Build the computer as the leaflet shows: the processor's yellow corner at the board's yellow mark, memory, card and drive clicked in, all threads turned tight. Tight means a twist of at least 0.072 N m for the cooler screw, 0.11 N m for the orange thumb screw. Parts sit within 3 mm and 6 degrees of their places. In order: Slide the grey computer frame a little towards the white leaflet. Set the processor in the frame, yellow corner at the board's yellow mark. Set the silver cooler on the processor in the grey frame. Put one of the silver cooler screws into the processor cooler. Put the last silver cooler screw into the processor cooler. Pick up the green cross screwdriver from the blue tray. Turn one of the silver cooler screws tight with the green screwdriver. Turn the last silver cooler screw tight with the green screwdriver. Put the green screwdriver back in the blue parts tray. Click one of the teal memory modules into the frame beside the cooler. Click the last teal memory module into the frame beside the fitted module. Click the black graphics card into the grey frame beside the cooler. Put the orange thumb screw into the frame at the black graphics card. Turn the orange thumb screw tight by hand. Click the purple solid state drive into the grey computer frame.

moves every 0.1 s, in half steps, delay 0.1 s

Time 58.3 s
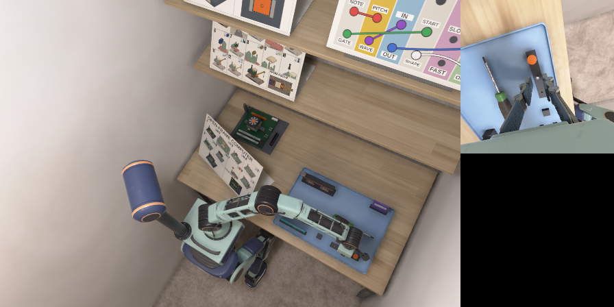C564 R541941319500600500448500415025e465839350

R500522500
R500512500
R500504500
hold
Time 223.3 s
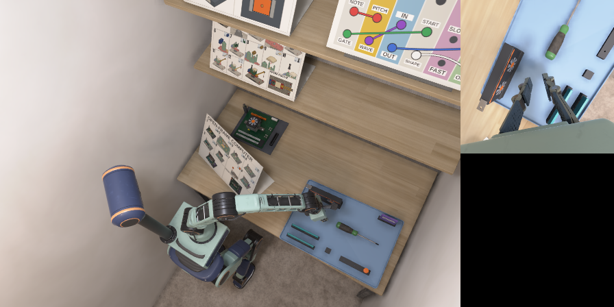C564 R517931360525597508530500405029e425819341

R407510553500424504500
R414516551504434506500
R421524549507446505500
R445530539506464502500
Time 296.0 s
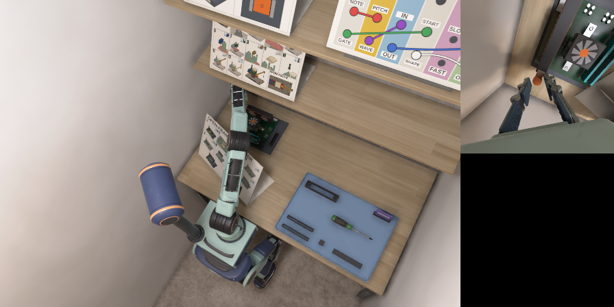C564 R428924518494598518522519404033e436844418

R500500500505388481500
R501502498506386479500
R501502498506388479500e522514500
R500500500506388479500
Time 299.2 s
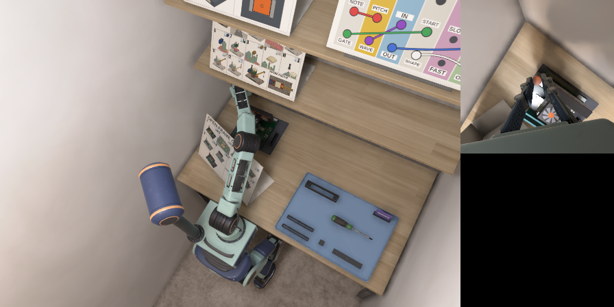C564 R428924518494598518597502523021e443849418

R502500501494614521500
R502500501494612521500e488490498
R502500501494614521500
R502500501494614521500
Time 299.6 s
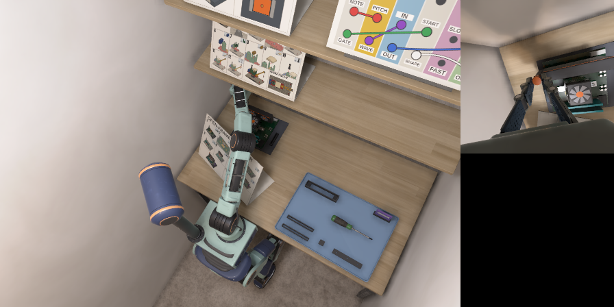C564 R428924518494598518579516441021e439846418

R502500501494614521500
R502500501495612519500e486492497
R502500501495614519500
R502500501495610519500
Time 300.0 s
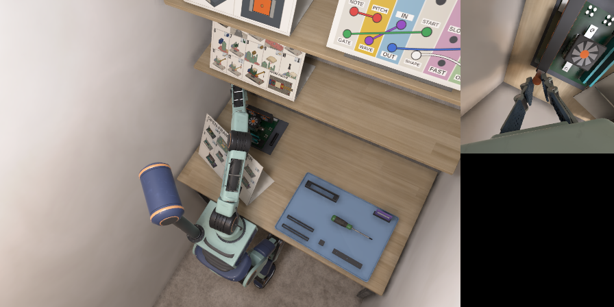C564 R428924518494598518504518402021e435844418

R502500501494612521500
R502500501494614521500
R502500501492614521500
R502500501493612519500
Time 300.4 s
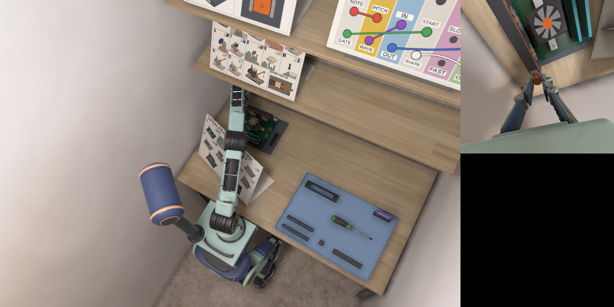C564 R428924518493598518427507432021e431842418

R500500500494588515500e487494499
R500500500497542507500
hold
hold
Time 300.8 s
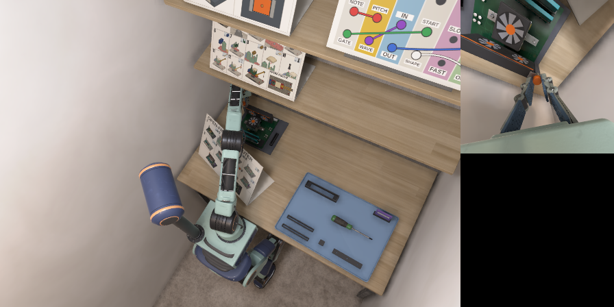C564 R428924518494598518403498477021e428841418

R500500500500500500512
hold
hold
hold
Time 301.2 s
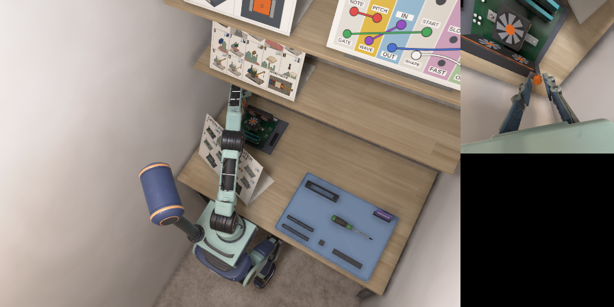C564 R428924518494598518403498477033e428841418

R500500500501492498500
R500500500504452491500
R500500500506410483500
R500500500505390481500
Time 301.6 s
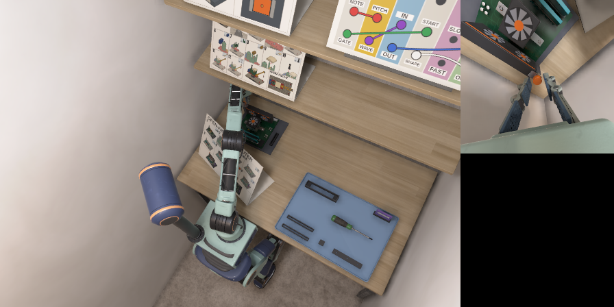C564 R428924518494598519412503453033e429841418

R500502500506388479500
R500502500506388479500e524510498
R501500498506388479500
R502500501505390481500
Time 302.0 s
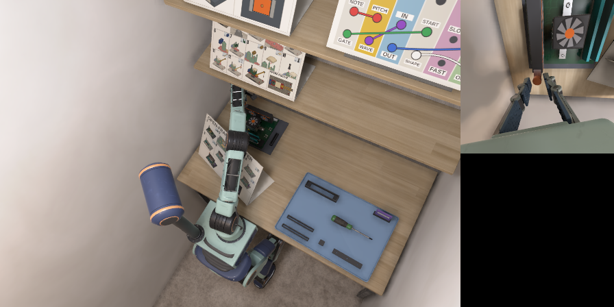C564 R428924518494598518479517404033e433843418

R500500500505388481500
R500502500508388479500
R501500498508388479500
R500500500506386479500e523514502
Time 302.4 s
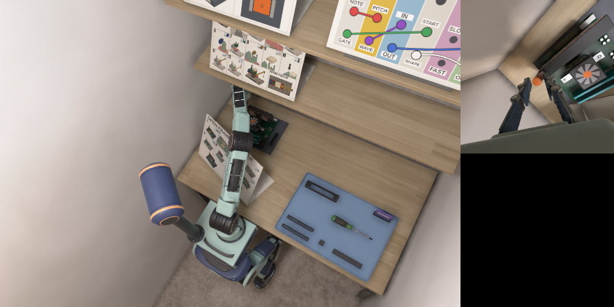C564 R428924518494598519561518423033e437844418

R500502500505390481500
R500502500505388481500
R500498500506388479500
R500500500506388479500
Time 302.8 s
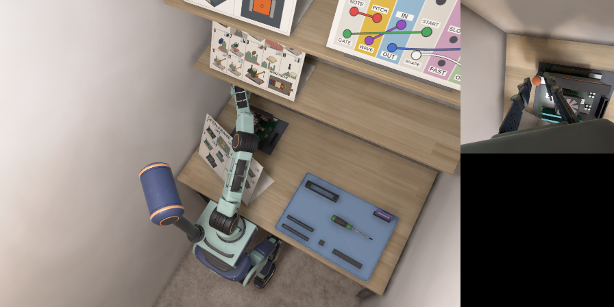C564 R428924518494598518600507496033e441847418

R500502500508386479500e521516501
R500500500508386479500
R500500500505390481500
R500500500506388479500
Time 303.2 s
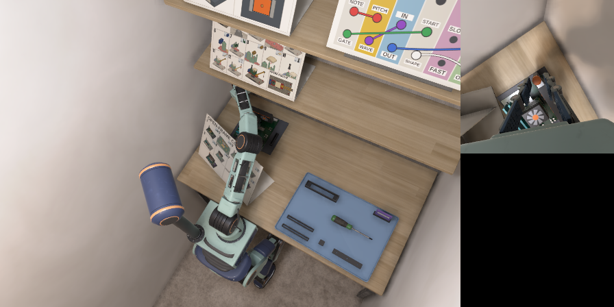C564 R428924518494598518568491573033e445850418

R500502500506388479500
R500502500505390481500e514518503
R500500500505388481500
R500500500508388479500
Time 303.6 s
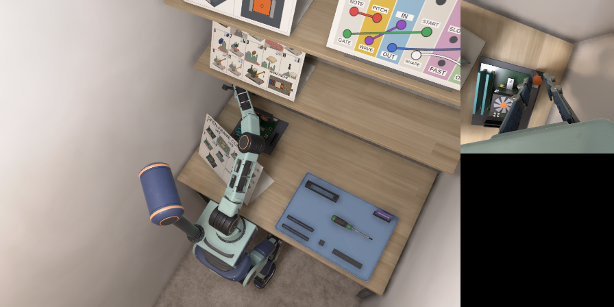C564 R428924518493598518488482598033e447853419

R498500499507396481483e513514501
R500500500505434487500
R502502501501476496500
hold
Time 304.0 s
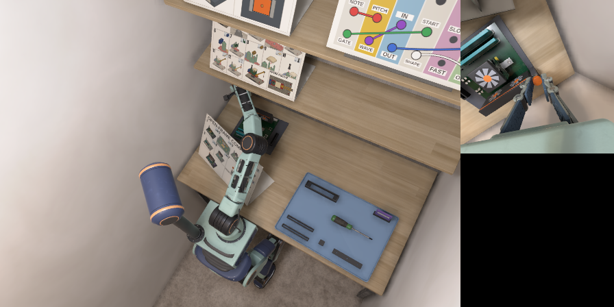C564 R428924518494598518433482572022e450856419

R501500498499508502500
R501500498497550507500
R501500498494592515500
R501500498494610521500
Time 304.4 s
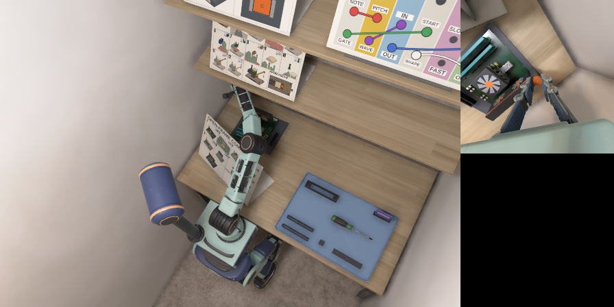C564 R428924518494598518452481586021e449855419

R503500499494614521500e493490497
R502500501494616521500
R502498501492616521500
R502498501492616521500
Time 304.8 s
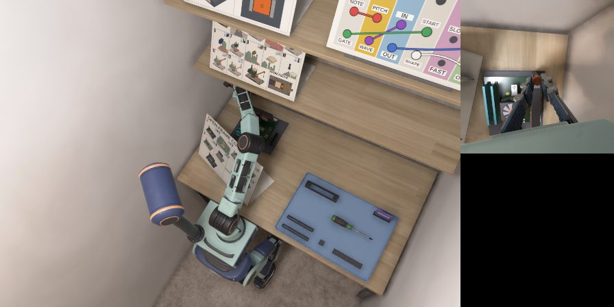C564 R428924518494598518536485592021e447852418

R502498501495612519500
R502498501495612519500e491486496
R502498501494614521500
R502498501494614521500
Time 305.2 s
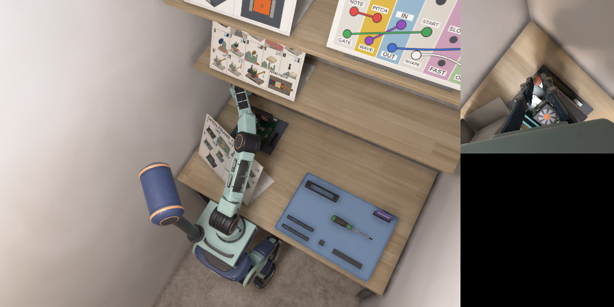C564 R428924518494598518594500533021e444849418

R502498501494614521500
R502498501494612521500
R502498501494612521500e487492499
R502498501494614521500
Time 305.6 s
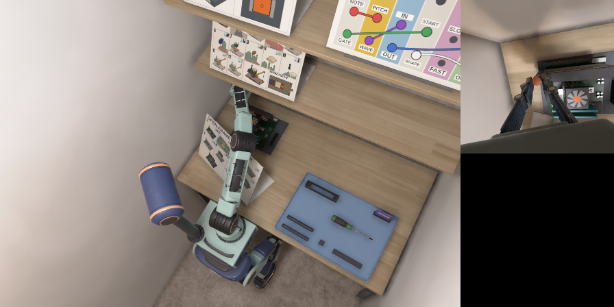C564 R428925518494598518586514450021e440846418

R502498501494614521500
R502498501494614521500
R502498501495612519500
R502498501495614519500e486488497
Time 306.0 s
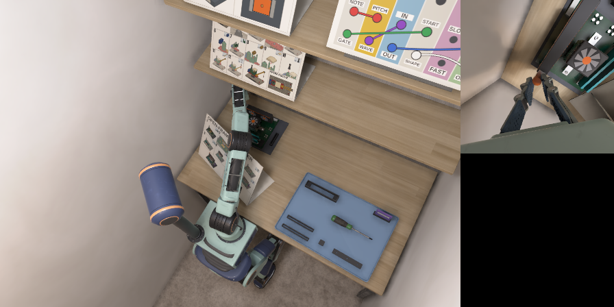C564 R428925518493598517515518403021e436845418

R502496501495612519500
R502496501494614521500
R502496501494612521500
R502496501493612519500
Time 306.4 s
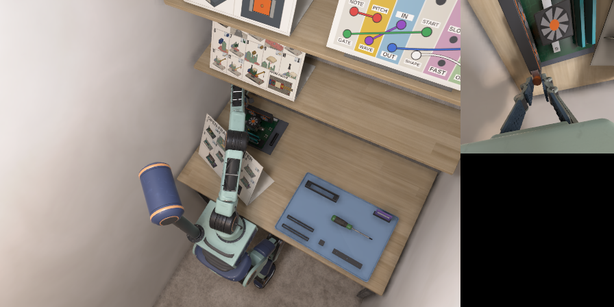C564 R428925518493598518434509425021e432842418

R500498500494604517500
R500498500496566511500
hold
hold
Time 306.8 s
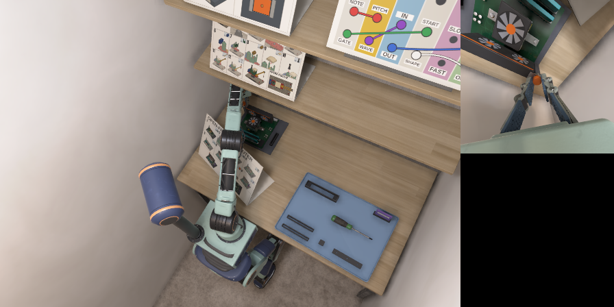C564 R428925518494598518403498476021e428841418

hold
R500498500500500500512
hold
hold
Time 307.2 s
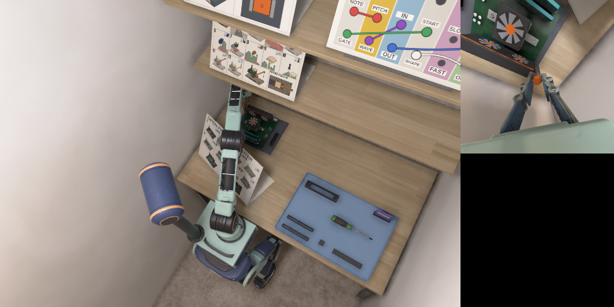C564 R428924518494598518403498477029e428841418

hold
R501502498501474496500
R501502498505430487500e520504497
R500500500507400481500
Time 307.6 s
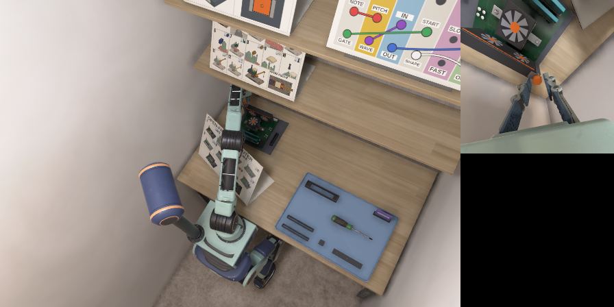C564 R428924518494598518407501462033e428841418

R500500500506388479500
R500500500506388479500
R500502500505390481500
R500500500505388481500
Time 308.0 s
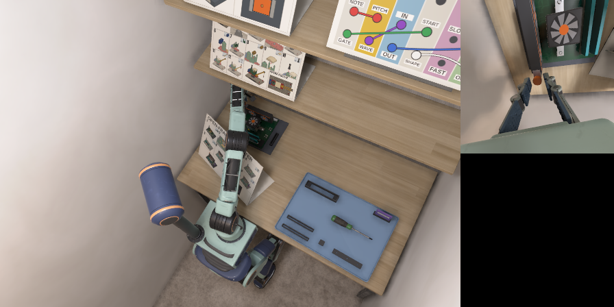C564 R428924518494598518467515407033e432842418

R500500500508386479500e526510499
R502500501508386479500
R502502501506388479500
R500500500505390481500
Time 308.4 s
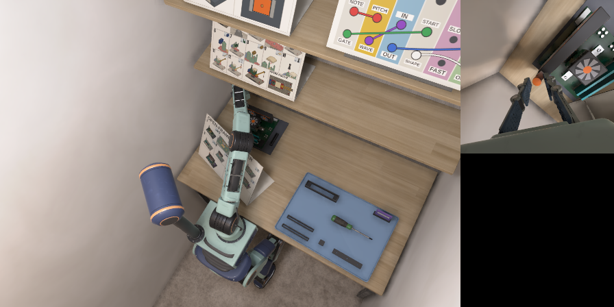C564 R428924518494598518551519416033e437845418

R500500500506386479500
R500502500508388479500e522512500
R498502499505388481500
R503500499505388481500
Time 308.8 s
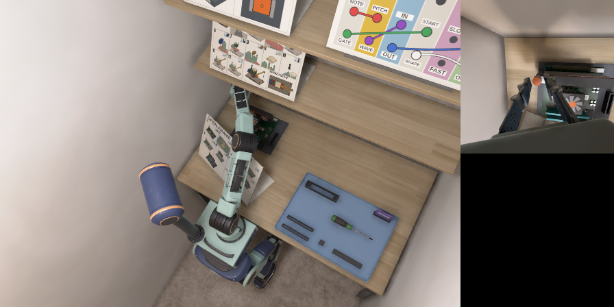C564 R428924518494598518598509485033e441847418

R500500500506388479500
R500500500508388479500
R498500499506386479500e519516501
R500502500506388479500
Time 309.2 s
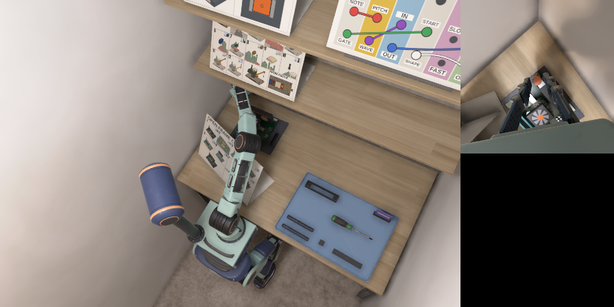C564 R428924518494598518575492566033e444850418

R499500502507390481500
R500500500506388479500
R503500499506388479500
R500500500506386479500e514518503
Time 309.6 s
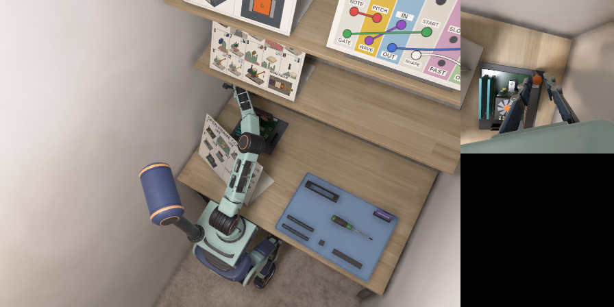C564 R428924518494598518499482598033e447853418

R500502500505388481500
R500502500506414485480
R502502501503458493500
R502500501501490498500
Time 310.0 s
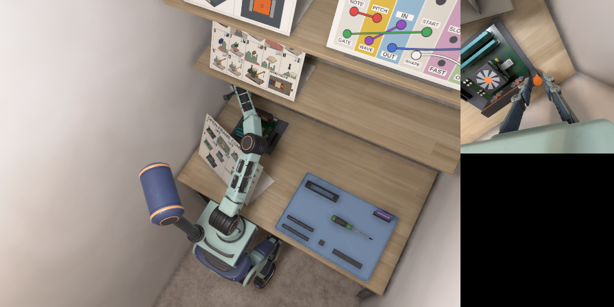C564 R428924518494598518434482573025e450856419

hold
R500500500500500500500
hold
R501500498499524504500
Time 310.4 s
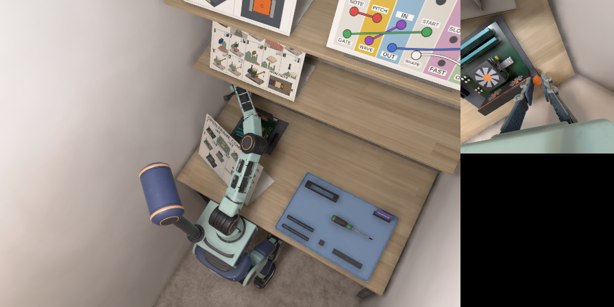C564 R428924518494598518432482571021e450856419

R503500499496568511500
R503500499496598518500
R502500501495606519500e495490496
R502500501495608519500
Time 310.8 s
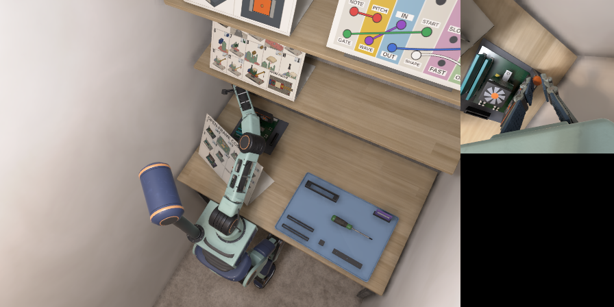C564 R428924518494598518480481596021e448854419

R502500501495606519500
R502500501495608519500
R502498501493608519500
R502498501493606519500e488492498
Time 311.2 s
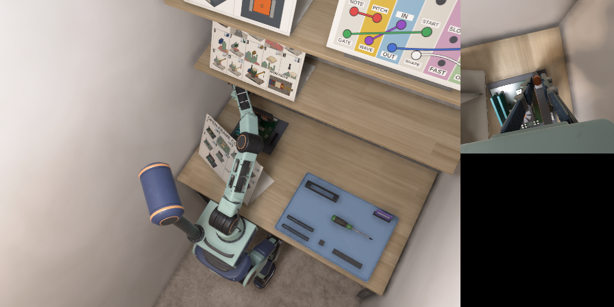C564 R428925518494598518558489580021e446851418

R502498501495606519500
R502496501494608521500
R502496501494608521500
R502496501495606519500
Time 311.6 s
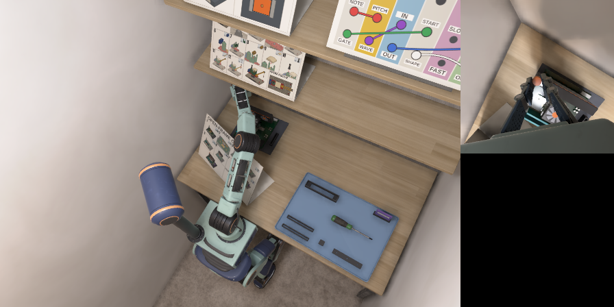C564 R428925518494598518599504514020e443849418

R502496501495608519500e489488496
R502496501494608521500
R502498501494608521500
R502498501497608520500
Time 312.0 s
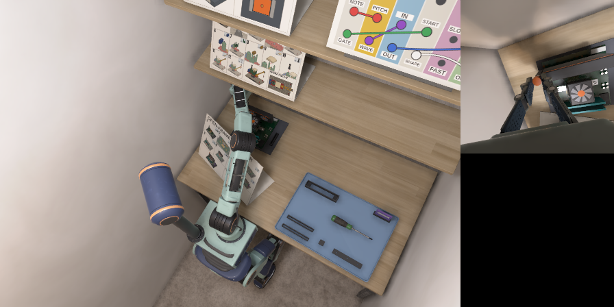C564 R428925518494598517577516438021e439847418

R500498500497608520500
R502498501497606520500e489490496
R502498501495606519500
R500498500494608521500
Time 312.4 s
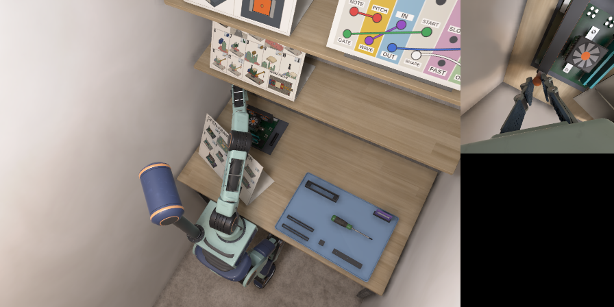C564 R429925518494598518506518402021e436844418

R496496499494608521500
R495496502498584516500
R497496501500540506500
R499496502
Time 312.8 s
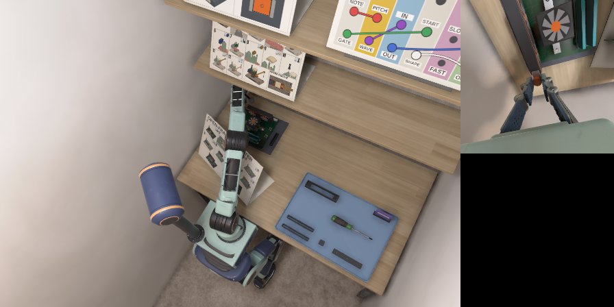C564 R428925518494598518442511419021e432843418

hold
hold
R499496502500528504500
R499496502499552508500
R499496502500538506500
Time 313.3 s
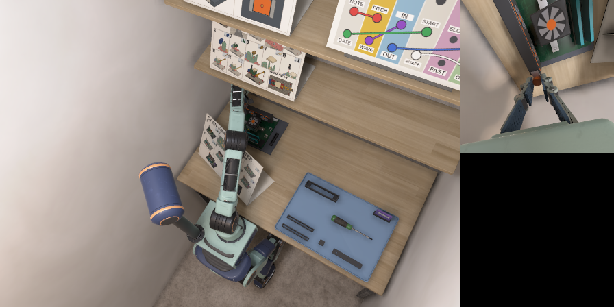C564 R428925518494598517434509425021e431843418

hold
hold
R503498499498528506500e503498499
R503496499496550509500
